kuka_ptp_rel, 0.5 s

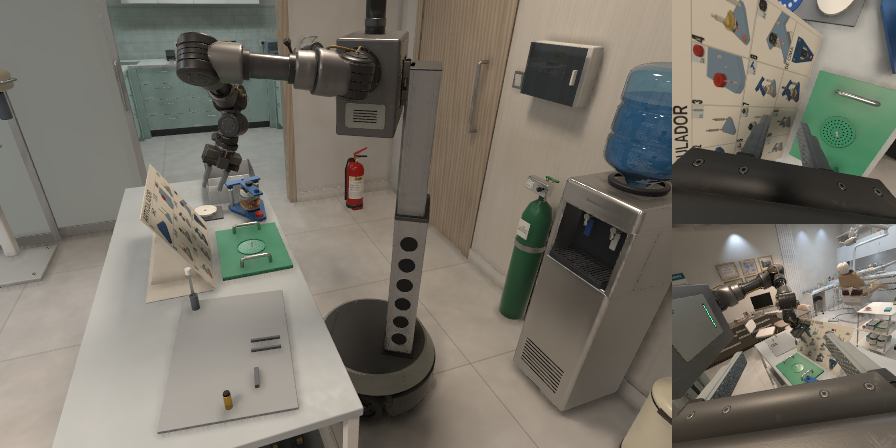R joints 34 60 -10 116 -54 47 -111, 434 -243 514, -2 100 -7, 100 2 -2, 110. L joints 101 27 -127 118 -68 -28 -57, 516 268 233, 38 19 -91, -75 -51 -42, 39. Torso joints 892. Base. Camera -125 1345 749, 19 -85 -48, -98 -22 0

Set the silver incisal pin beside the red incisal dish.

R: PTP_REL {A1 -0.05, A2 -0.03, A3 -0.03, A4 0.06, A5 0.02, A6 -0.08, A7 -0.03}
L: PTP_REL {A1 -0.01, A2 10.59, A3 -4.87, A4 6.86, A5 0.13, A6 -13.53, A7 15.71}
